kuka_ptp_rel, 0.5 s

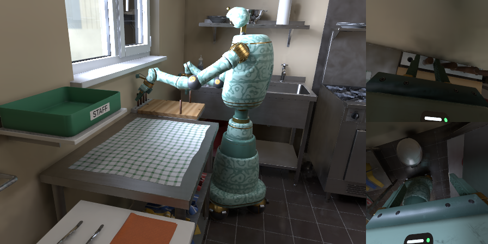R joints 29 -14 14 95 94 155 98, 466 -242 900, 0 0 -100, 0 -100 0, 110. L joints 54 23 -34 63 52 -77 41, 686 285 951, 57 0 -82, 1 -100 1, 36. Torso joints 395. Base. Camera -38 1885 1413, 23 -91 -34, -97 -26 3

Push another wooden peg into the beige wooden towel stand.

R: PTP_REL {A1 0.02, A2 0.02, A3 0.01, A4 -0.04, A5 0.05, A6 -0.03, A7 0.03}
L: PTP_REL {A1 1.66, A2 -1.24, A3 -0.24, A4 -3.60, A5 -0.39, A6 1.59, A7 -1.70}
